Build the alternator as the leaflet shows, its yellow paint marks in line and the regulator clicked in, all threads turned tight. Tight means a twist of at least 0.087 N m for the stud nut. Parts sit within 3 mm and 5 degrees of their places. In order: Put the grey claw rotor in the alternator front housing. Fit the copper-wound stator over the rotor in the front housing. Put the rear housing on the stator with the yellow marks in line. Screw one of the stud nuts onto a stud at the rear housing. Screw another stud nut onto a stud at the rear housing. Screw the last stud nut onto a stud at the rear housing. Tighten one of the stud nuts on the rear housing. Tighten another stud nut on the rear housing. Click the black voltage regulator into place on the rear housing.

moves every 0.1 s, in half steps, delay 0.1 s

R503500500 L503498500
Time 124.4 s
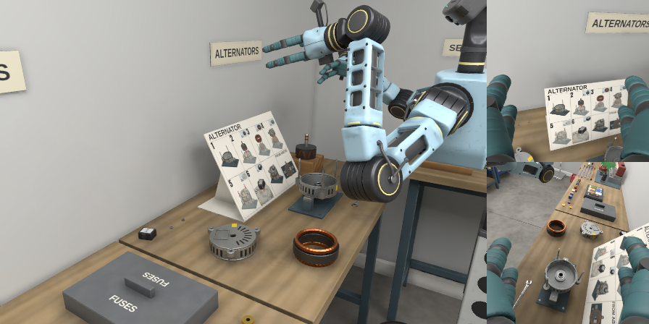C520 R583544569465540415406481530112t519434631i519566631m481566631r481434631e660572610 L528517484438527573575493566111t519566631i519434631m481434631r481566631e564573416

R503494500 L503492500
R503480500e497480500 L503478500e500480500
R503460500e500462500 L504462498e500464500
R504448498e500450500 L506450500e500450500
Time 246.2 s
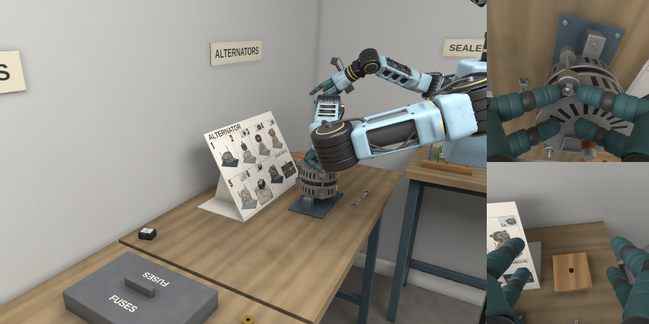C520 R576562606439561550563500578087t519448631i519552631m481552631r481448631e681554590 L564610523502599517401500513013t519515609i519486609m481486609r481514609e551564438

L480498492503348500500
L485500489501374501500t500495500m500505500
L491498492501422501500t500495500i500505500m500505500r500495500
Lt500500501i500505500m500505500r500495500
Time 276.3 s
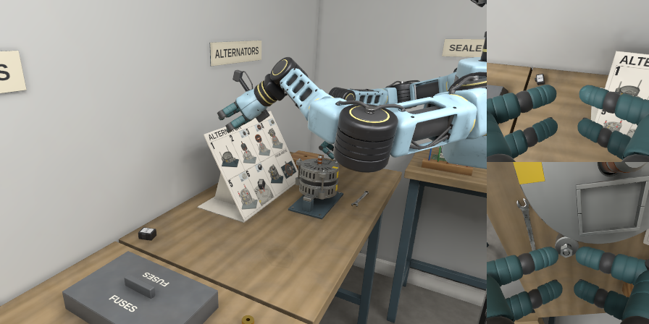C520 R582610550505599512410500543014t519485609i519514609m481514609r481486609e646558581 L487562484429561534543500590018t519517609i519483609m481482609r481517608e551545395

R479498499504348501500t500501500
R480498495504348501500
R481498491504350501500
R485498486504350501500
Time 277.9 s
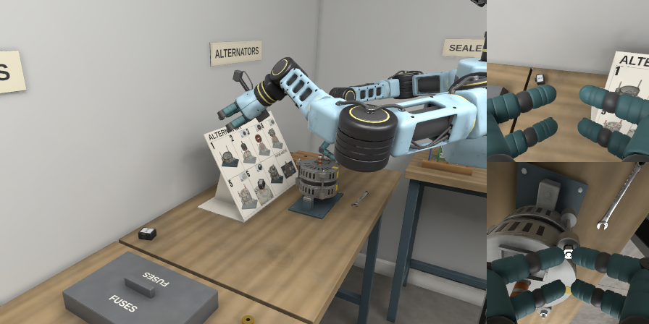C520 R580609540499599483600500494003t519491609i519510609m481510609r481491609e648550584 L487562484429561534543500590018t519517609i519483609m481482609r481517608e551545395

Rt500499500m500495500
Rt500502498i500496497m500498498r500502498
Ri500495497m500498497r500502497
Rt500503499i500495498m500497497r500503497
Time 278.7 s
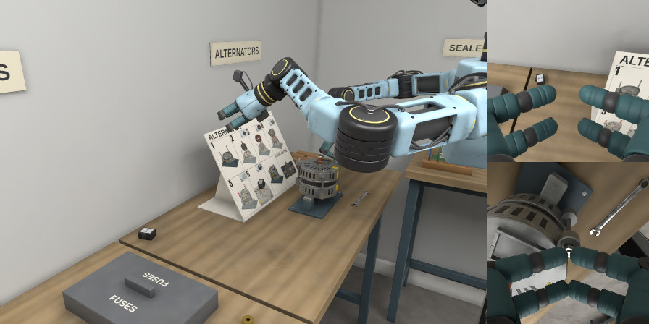C520 R579609540497599483599501485001t519492609i519510609m481506608r481494608e649551585 L487562484429561534543500590018t519517609i519483609m481482609r481517608e551545395

R484502512499648501500i500492495m500495496r500505496e510502504
R485502516499652501500e506500503
R491500519499652501500t500506496i500491494m500494496r500506496
R494502521499652501500
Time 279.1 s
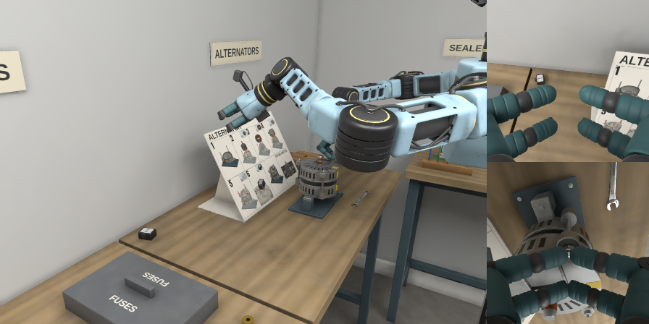C520 R576609543485599492553501415001t519493609i519510609m481506608r481494607e651551585 L487562484429561534543500590018t519517609i519483609m481482609r481517608e551545395

R498502523499652501500t500506495i500490493m500493495r500507495
R504502522499652501500t500507495i500489492m500492494r500508494
R508502521500652503500
R512502519501652501500t500508494i500488491m500491493r500509493e478508488
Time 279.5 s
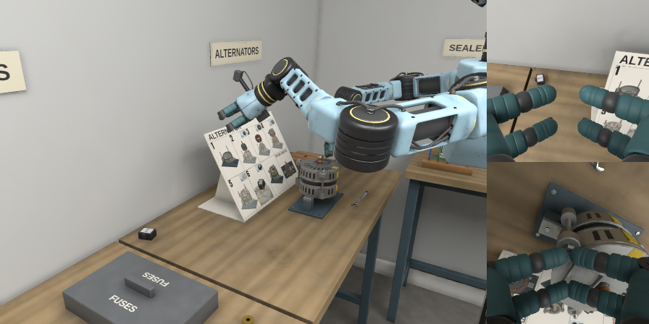C520 R576609547484599505467500405001t519493609i519510609m481505608r481495607e649553584 L488562484429561534543500590018t519517609i519483609m481482609r481517608e551545395

R515502516501652501500
R518502513500652500500i500487490m500491492
R522502509500652500500i500486490m500490492r500510492
R523502505501652501500t500509493i500486489m500490491
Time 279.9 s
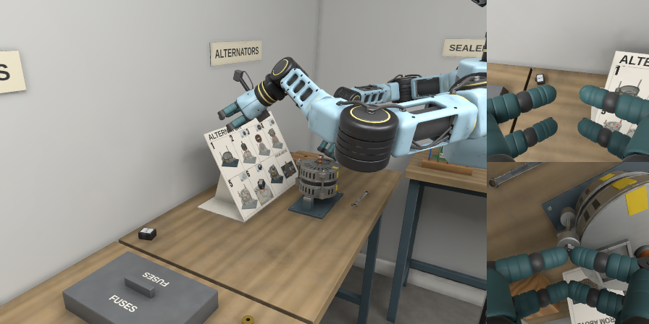C520 R579609549494599516406500466001t519493609i519509609m481505607r481495607e646556582 L488562484429561534543500590018t519517609i519483609m481482609r481517608e551545395

R523502499501652501500i500485488m500489491r500511491
R522502496501652501500e485508489
R519502491500652500500t500510492i500485487m500488490r500512490e486498492
R518502487500652500500e489486498
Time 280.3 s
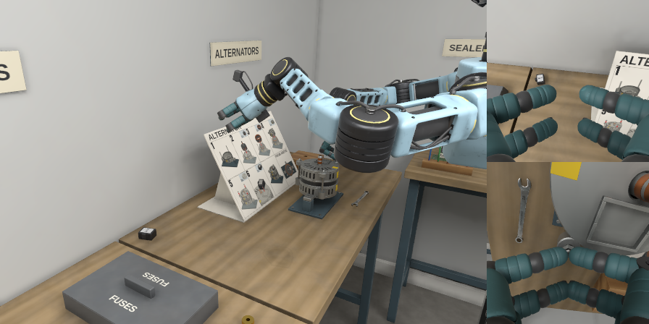C520 R583609549508599515414500551000t519492609i519509609m481505607r481495607e644558580 L487562484429561534543500590018t519517609i519483609m481482609r481517608e551545395

R515502484500652500500t500511491i500484486m500487489r500513489e496494499
R509502481500652500500e501506499
R505502480500652500500e507516498
R501502479500652500500e511520500
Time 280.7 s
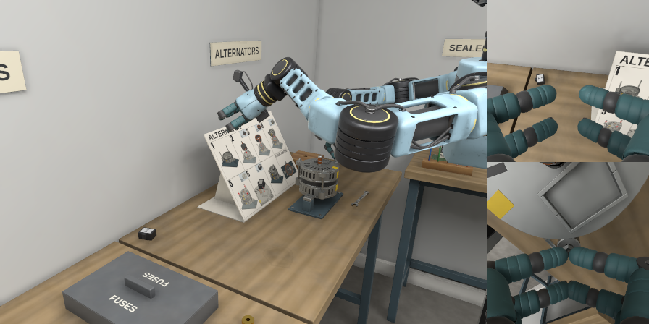C520 R585609545516599503486500599000t519492609i519509609m481505607r481495607e644558580 L487562484429561534543500590018t519517609i519483609m481482609r481517608e551545395

R501502487499600499500t500506496i500491494m500493495r500507495
R503502503499506499500t500499500i500499500m500499500r500499500
R505502515500418500500t500498500i500502500m500502500r500498500
R504502522501370499500t500496500i500505500m500504499r500496499
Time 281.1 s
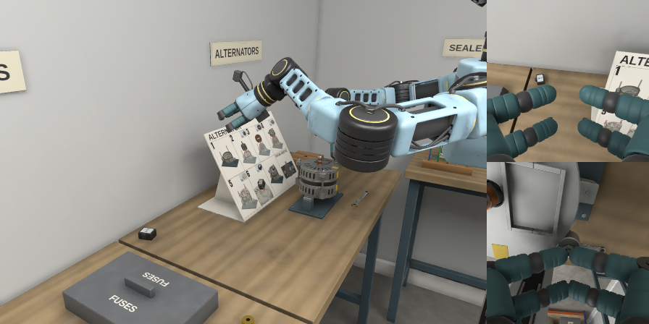C520 R585609543516599494533500594000t519492609i519509609m481506608r481494608e645560580 L487562484429561534543500590018t519517609i519483609m481482609r481517608e551545395

R501500523501352499500t500494500i500508500m500507499r500494499
R495498523501350499500t500494500i500506500m500506500r500494500e492474503
R491498519500350500500t500495500i500502500m500505501r500495501e495472506
R488498516500350500500t500499500e500472508
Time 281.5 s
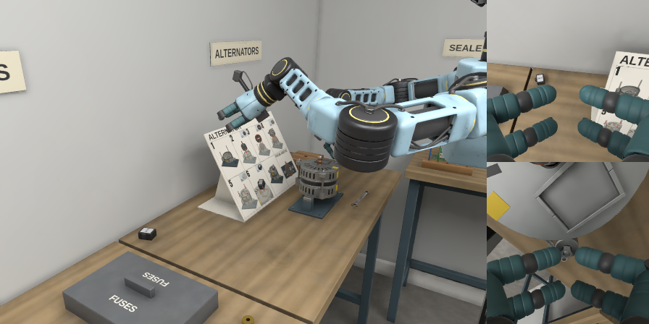C520 R584610547515599508456500590012t519486609i519515609m481512607r481489607e643557580 L487562484429561534543500590018t519517609i519483609m481482609r481517608e551545395

R484498512500350500500r500498501
R482498508501348499500m500501501r500499501
R480500504501348499500
R480500498500348500500e516484512
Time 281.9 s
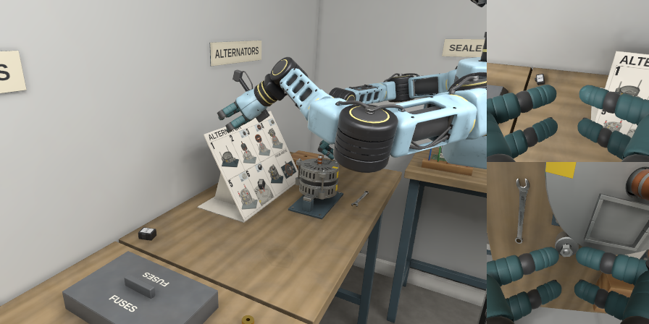C520 R581610550502598517401500511013t519485609i519515609m481514609r481486609e644552582 L487562484429561534543500590018t519517609i519483609m481482609r481517608e551545395

R480500492500350500500e516482512
R483498489500350500500e516480512
R485498484500350500500
R491498481500350500500
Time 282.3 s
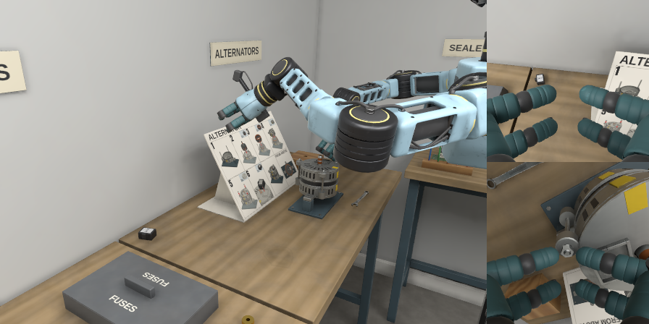C520 R577610549489598514422500438013t519485609i519515609m481514609r481486609e647550584 L487562484429561534543500590018t519517609i519483609m481482609r481517608e551545395

R495500479500350500500
R501498479501348501500
R505498477500348500500
R510498477500348500500e501492501
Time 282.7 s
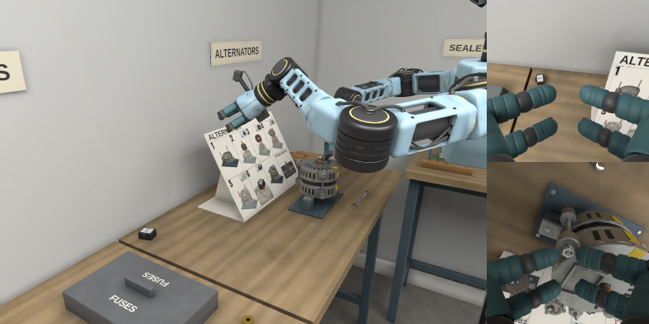C520 R575610545483599499510501400013t519485609i519515609m481514609r481486609e650548585 L487562484429561534543500590018t519517609i519483609m481482609r481517608e551545395

R513500480500350500500e497490500
R518500484499350501500
R521500486500350500500t500505500i500495500m500495500r500505500
R524498492500348500500
